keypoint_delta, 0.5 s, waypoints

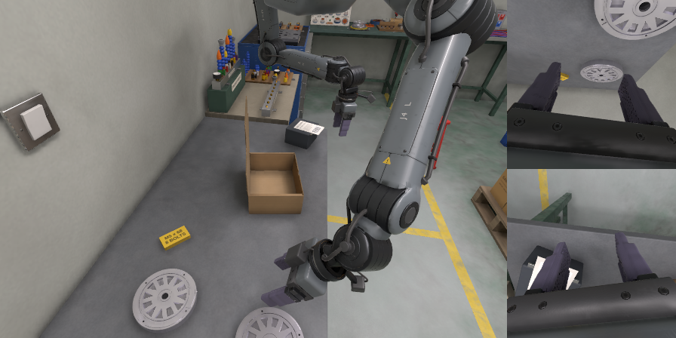R 345 546 953, -1 100 1, 10 1 -100, 60. L 48 525 297, -59 79 18, -35 -5 -93, 76. Base. Camera 671, 0 62 78, 100 0 0

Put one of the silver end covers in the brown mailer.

R500500500501499500501499500 L500500499501501500500501500 B584438418
